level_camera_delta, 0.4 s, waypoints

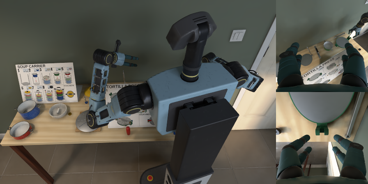R 453 972 1036, 8 100 0, -2 0 100, 59, tips 19 -38 131, 19 38 131, -19 38 131, -19 -37 131. L -93 626 884, 39 57 72, 88 0 -48, 112, tips 19 66 131, 19 -66 131, -19 -66 131, -19 66 131. Base. Camera 1080, -3 71 70, 100 4 0

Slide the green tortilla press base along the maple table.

R502542501501499500501t500500500i500500500m500500500r500500500 L500500500t500500500i500500500m500500500r500500500 B500500500
